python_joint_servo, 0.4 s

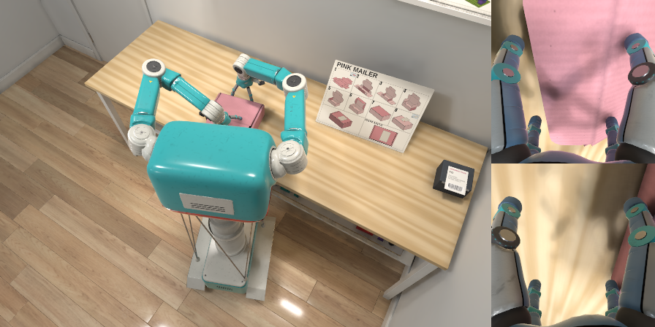R joints 97 21 -84 65 85 -74 -57, 582 -11 77, 25 3 -97, -53 84 -11, 126, tips 0 -73 123, 72 0 123, 0 73 123, -72 0 123. L joints 97 33 -87 131 -117 83 154, 349 41 72, 39 -9 -92, 79 55 29, 126, tips 0 73 123, 71 0 124, 0 -71 123, -73 0 123. Torso joints 325. Base. Camera -608 -283 1322, 52 13 -84, 17 -98 -5
right.servo_j([1.695, 0.372, -1.467, 1.142, 1.483, -1.284, -0.998])
right.gripper.move(0.126)
right.move_thumb(0.000, -0.073, 0.123)
right.move_index(0.072, 0.000, 0.123)
right.move_middle(0.000, 0.073, 0.123)
right.move_ring(-0.072, 0.000, 0.123)
left.servo_j([1.693, 0.581, -1.522, 2.291, -2.039, 1.446, 2.690])
left.gripper.move(0.126)
left.move_thumb(0.000, 0.073, 0.123)
left.move_index(0.071, 0.000, 0.124)
left.move_middle(0.000, -0.071, 0.123)
left.move_ring(-0.073, 0.000, 0.123)
torso.move(0.325)
base.move(0.000, 0.000, 0.000)

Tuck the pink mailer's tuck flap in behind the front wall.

right.move_index(0.072, 0.000, 0.124)
right.move_middle(0.000, 0.072, 0.124)
right.move_ring(-0.072, 0.000, 0.124)
left.servo_j([1.694, 0.582, -1.524, 2.291, -2.050, 1.446, 2.691])
left.move_thumb(0.000, 0.072, 0.124)
left.move_index(0.073, 0.000, 0.123)
left.move_middle(0.000, -0.072, 0.123)
left.move_ring(-0.072, 0.000, 0.124)
